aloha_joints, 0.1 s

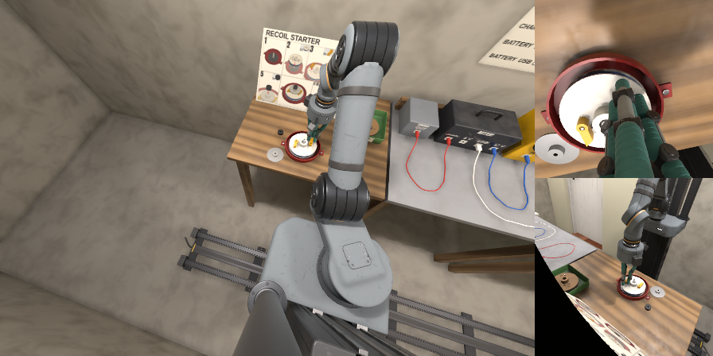R joints -29 17 40 106 -10 40 -29, 561 156 854, 0 0 -100, 51 -86 0, 15. Torso joints 749. Base. Camera -1 187 1560, 41 12 -90, 29 -96 0
[-0.514, 0.303, 0.702, 1.843, -0.175, 0.692, -0.500, 0.12, 0.749, 0.000, 0.000, 0.000]

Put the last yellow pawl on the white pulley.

[-0.516, 0.306, 0.715, 1.846, -0.170, 0.672, -0.496, 0.10, 0.749, 0.000, 0.000, 0.000]
